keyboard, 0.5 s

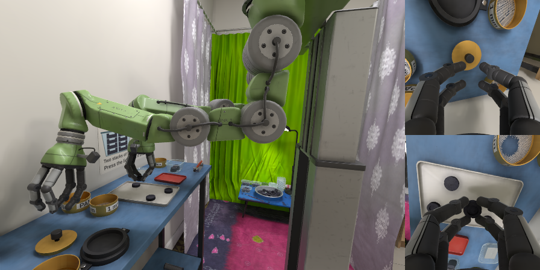R -222 262 681, -3 100 -1, -100 -3 -2, 12, tips 19 -13 147, 18 15 146, -18 12 146, -18 -11 146. L -349 245 433, -8 95 -32, -24 -33 -92, 21, tips 18 19 146, 18 -19 146, -18 -19 146, -18 19 146. Base. Camera 338, 0 15 99, 100 -3 0

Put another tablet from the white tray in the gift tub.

R> d32 r7 w104 k3 q27 j4 x12
